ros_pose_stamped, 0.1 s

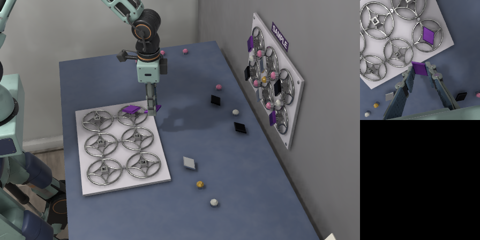R 478 35 96, 1 1 -100, 24 97 1, 31. Base. Camera 339 -1037 1010, 15 73 -67, 98 -22 -1
pose: {position: {x: 0.4784, y: 0.0353, z: 0.0964}, orientation: {x: 0.123, y: 0.992, z: 0.005, w: 0.003}}
gripper: {position: 0.0313}
base: {forward: 0.0000, left: 0.0000, turn_left: 0.000}

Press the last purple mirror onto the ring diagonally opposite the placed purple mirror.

pose: {position: {x: 0.4368, y: -0.0047, z: 0.0964}, orientation: {x: 0.161, y: 0.987, z: 0.001, w: -0.002}}
gripper: {position: 0.0277}
base: {forward: -0.0002, left: -0.0002, turn_left: 0.000}
